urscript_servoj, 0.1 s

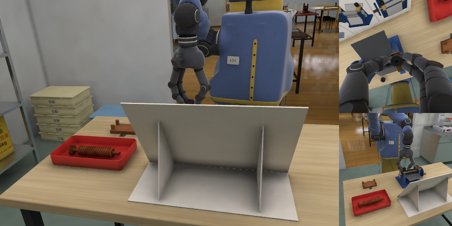R joints 146 7 -145 99 -38 48 -80, 771 -38 176, 0 0 -100, -22 -98 0, 36, tips 0 -30 176, 15 28 177, -15 29 178. Torso joints 448. Camera 1589 312 492, -82 -43 -38, -44 89 -7
servoj([2.5487, 0.1249, -2.5237, 1.7362, -0.6581, 0.8337, -1.3944])
rq_move(195)
set_thumb([0.000, -0.030, 0.176])
set_index([0.015, 0.028, 0.177])
set_middle([-0.015, 0.029, 0.178])
set_torso([0.448])

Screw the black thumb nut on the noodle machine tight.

servoj([2.5679, 0.1029, -2.5596, 1.7451, -0.5994, 0.8379, -1.7747])
rq_move(194)
